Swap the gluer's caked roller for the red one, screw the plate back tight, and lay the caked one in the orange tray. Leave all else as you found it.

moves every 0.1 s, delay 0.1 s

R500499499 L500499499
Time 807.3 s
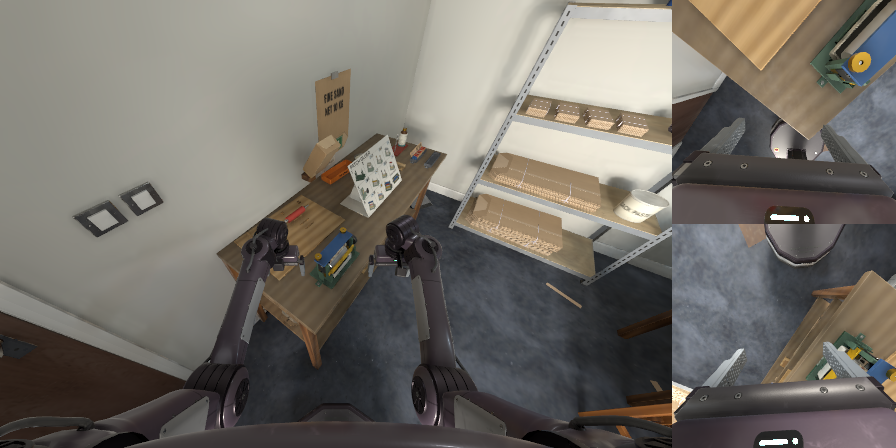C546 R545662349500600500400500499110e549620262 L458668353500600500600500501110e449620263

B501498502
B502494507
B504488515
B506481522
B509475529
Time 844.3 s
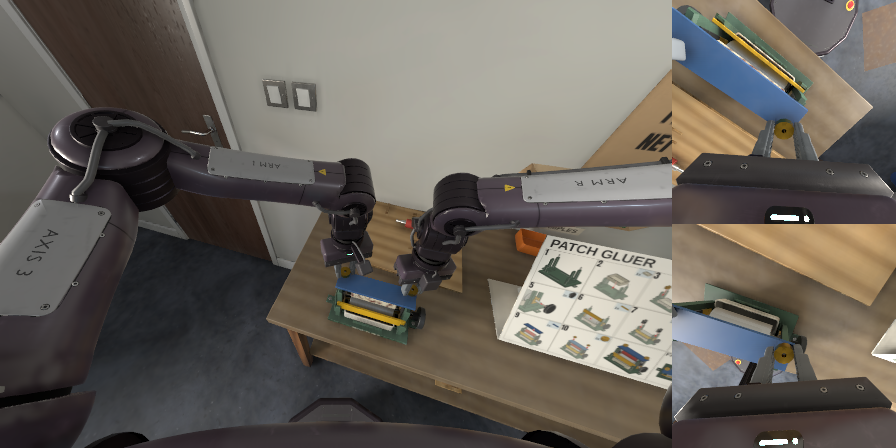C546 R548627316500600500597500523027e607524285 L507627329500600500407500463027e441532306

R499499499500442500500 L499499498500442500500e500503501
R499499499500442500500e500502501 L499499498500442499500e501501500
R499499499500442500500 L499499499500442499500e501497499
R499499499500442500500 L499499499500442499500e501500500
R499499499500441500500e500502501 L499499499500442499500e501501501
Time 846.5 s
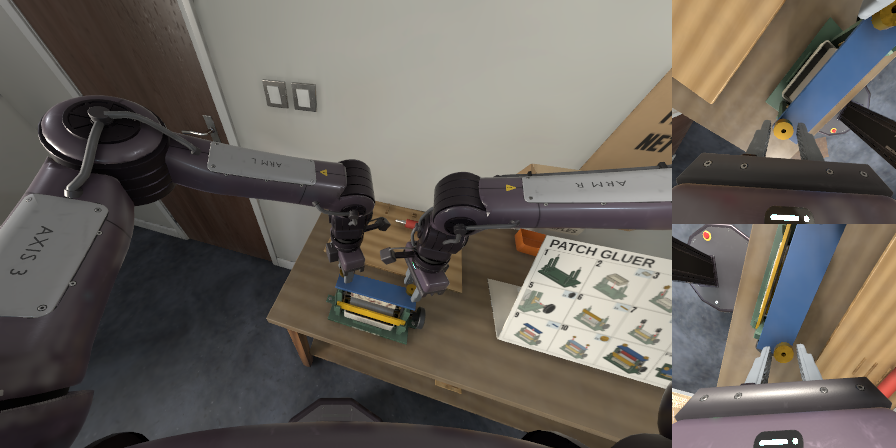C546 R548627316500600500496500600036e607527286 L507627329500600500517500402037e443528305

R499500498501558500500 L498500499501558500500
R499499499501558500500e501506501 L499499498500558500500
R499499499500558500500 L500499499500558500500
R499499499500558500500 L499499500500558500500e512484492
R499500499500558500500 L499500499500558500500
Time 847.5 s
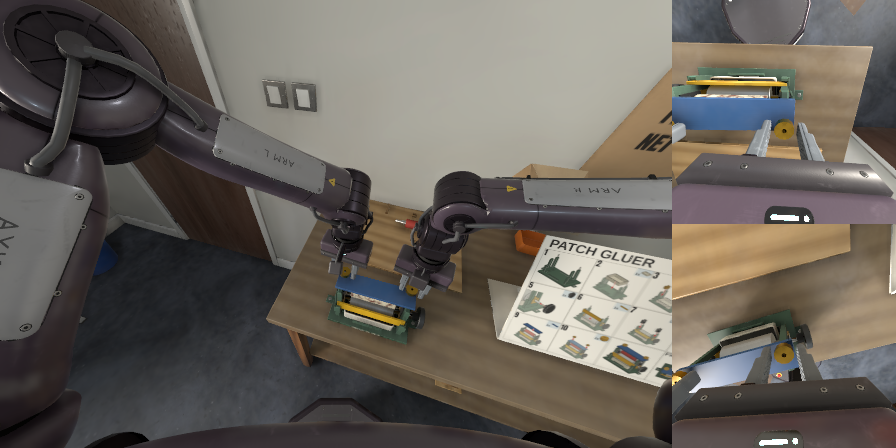C546 R548627316500600500582500443036e609532286 L507627329500600500411500546037e453511297

R499499499500558499500e499501502 L499499499501558500500e502501501
R499500499500558499500e497496502 L499499499500558500500e500502501
R499499499500558500500 L499500499500558500500e500503501
R499499498500558500500 L499500499500558500500e501502501
R499499498500558500500e499501501 L499499498500558500500e501501501
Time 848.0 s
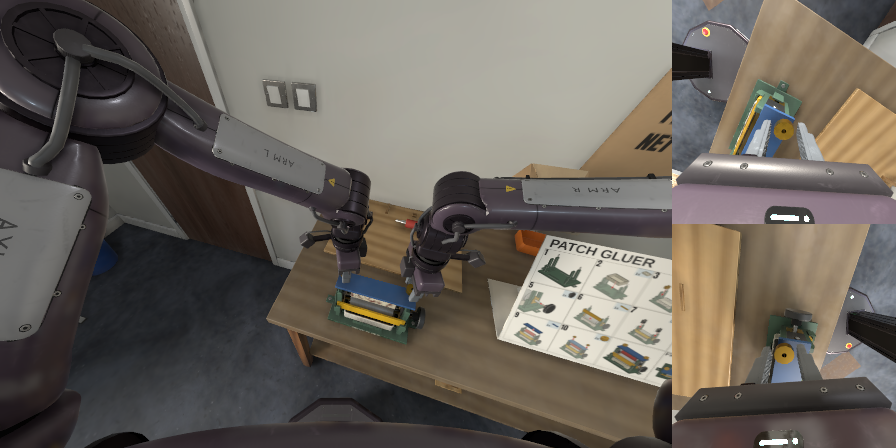C546 R548627316500600500485500401036e610532286 L507627329500600500502500600037e453511297

R499499499500558500464e497495501 L499499498500558500463e502500500
R499499499500558500500 L499499499500558500500e502500500
R499499499500554500500 L499500499500554500500
R499499499500534500500 L499500499500534500500
R499499499500508500500 L499499499500508500500
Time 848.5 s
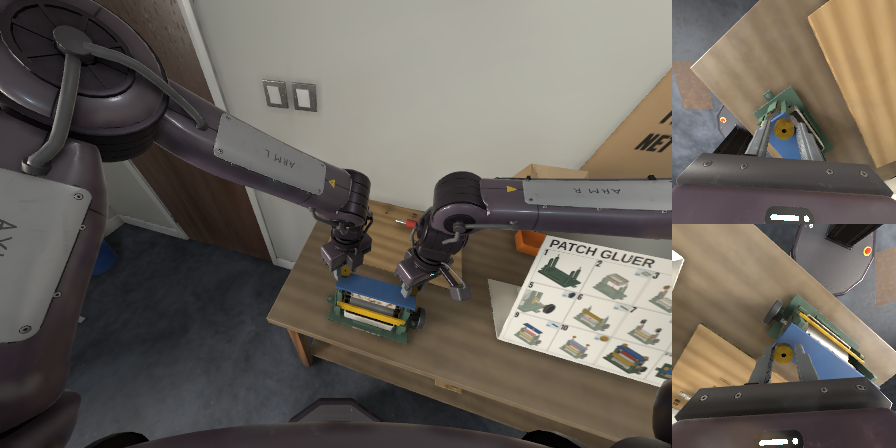C546 R548627316500600500405500467027e610533286 L507628329500600500589500545037e455510296

R499499499500477500500e498497501 L499499499500477500500
R499499499500453500500 L499499499500453500500
R499499499500443500500e496492501 L499498499500443500500
R499499499500442500500 L499498499500442500500
R499499499500442500500 L499498499500442499500
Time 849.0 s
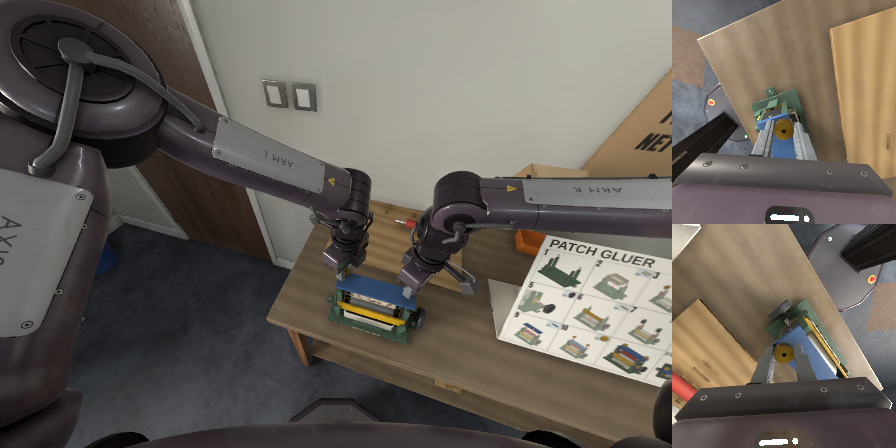C546 R548627316500600500432500427026e609531286 L507627329500600500558500582027e451514299

R499498499500442500500e496493501 L499498499500442500500
R499498499500442500500 L499498499500442500500
R499498499500442500500e496492501 L499498499500442499500
R499498499500442500500 L499497498500442500500
R499498499500442500500e496491500 L499497498500442500500
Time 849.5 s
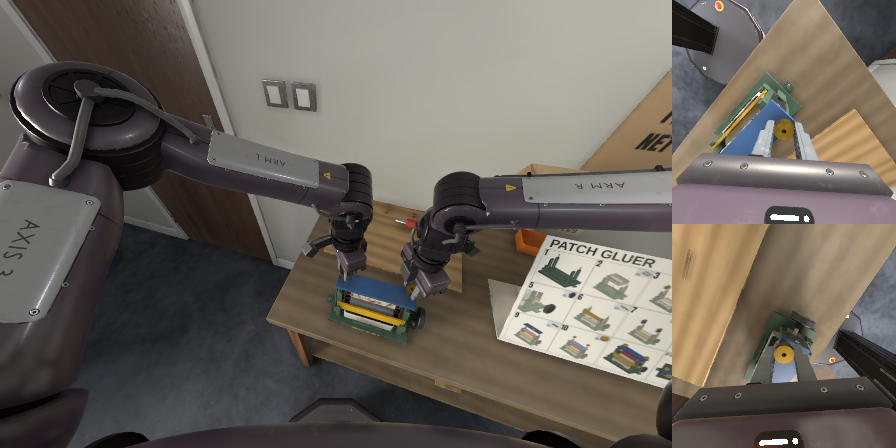C546 R548627316500600500535500406026e608528285 L507627329500600500452500588027e445523303

R499498499500442500500 L499497498500442500500e495512504
R499497499500442500500 L499497498500442500500e497509503
R499497499500442500500e501502501 L499497498500442500500
R499497499501442500500 L499497498500442500500
R499497499501442500500 L499496498500442500500e499507502
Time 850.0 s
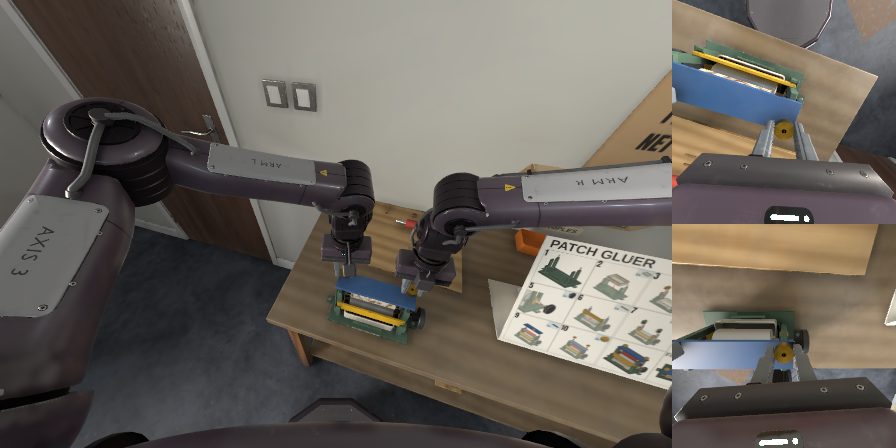C546 R548627316500600500600500490026e607525285 L507627328500600500400500496027e442530306

R499497499500442500500e499501501 L499496498500442500500e502497500
R499497499500442500500 L499496498500442500500e503496499
R499496499500442500500 L499496498500442500500e501500500
R499496499500442500500e499499500 L499496498500442500500e502497500
R499496499500442500500e503505500 L499496498500442500500e502499500
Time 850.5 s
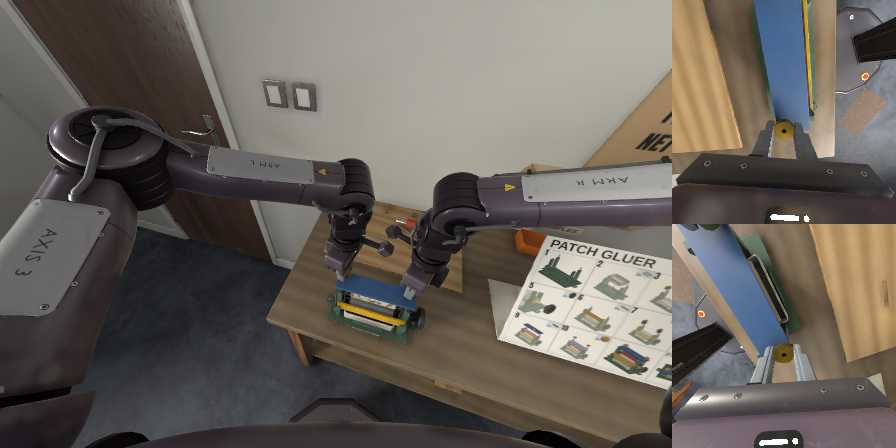C546 R548627316500600500553500585026e606524285 L507627328500600500459500409027e441532306

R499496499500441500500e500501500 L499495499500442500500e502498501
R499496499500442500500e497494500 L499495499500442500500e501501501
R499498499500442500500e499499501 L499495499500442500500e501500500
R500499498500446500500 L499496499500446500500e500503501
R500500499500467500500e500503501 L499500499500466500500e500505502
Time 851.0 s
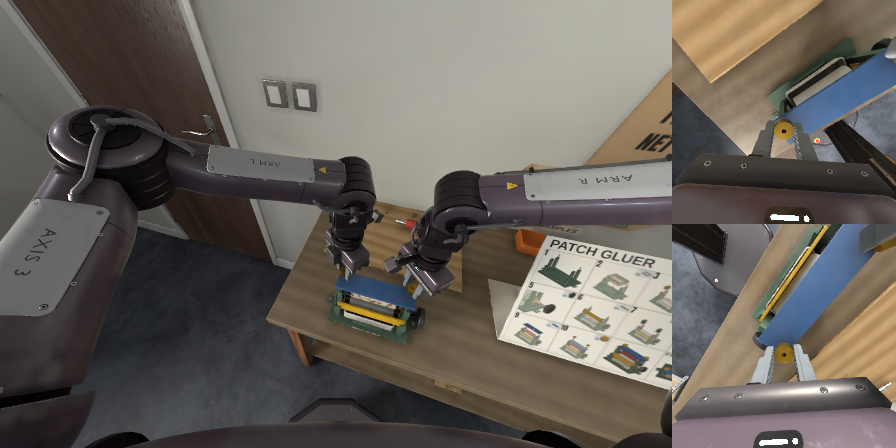C546 R548626316500600500447500585026e607524285 L507626329500600500564500423027e441531306

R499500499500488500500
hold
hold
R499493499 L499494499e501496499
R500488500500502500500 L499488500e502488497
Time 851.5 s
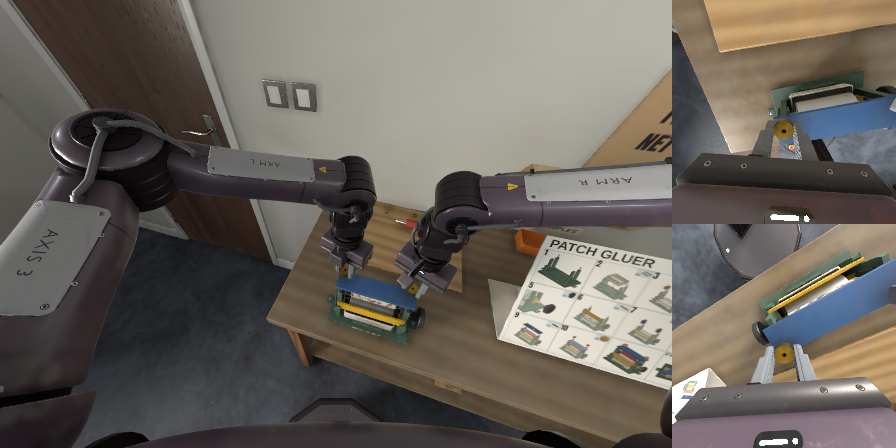C546 R548626316500600500424500565026e607524285 L507626329500600500583500445027e441532307

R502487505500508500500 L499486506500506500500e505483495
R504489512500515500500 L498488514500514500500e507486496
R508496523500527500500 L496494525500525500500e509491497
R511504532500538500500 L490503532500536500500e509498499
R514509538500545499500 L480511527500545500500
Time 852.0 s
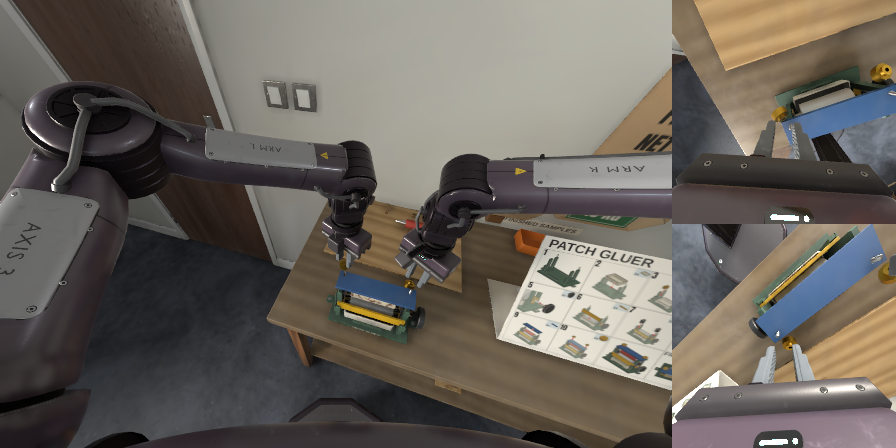C546 R550621323500600500443500582016e607524285 L507621336500600500569500428017e444525305

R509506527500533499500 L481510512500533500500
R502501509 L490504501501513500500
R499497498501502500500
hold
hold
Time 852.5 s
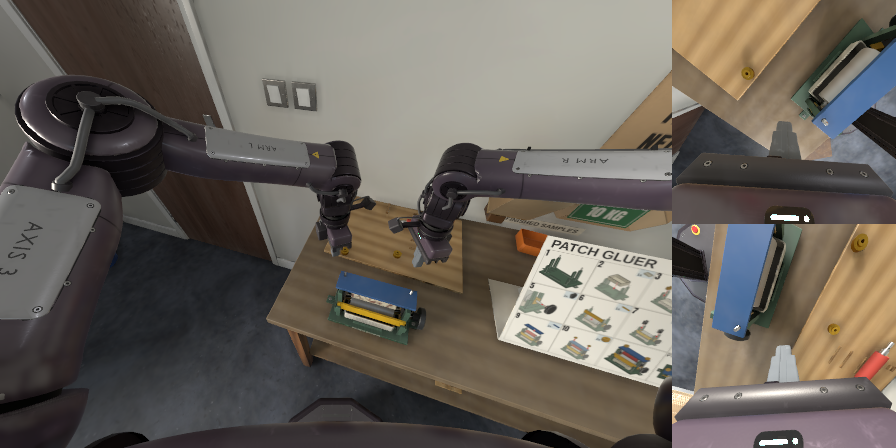C546 R555624333500600500485500599000e606527287 L501624342500600500531500405000e443525304

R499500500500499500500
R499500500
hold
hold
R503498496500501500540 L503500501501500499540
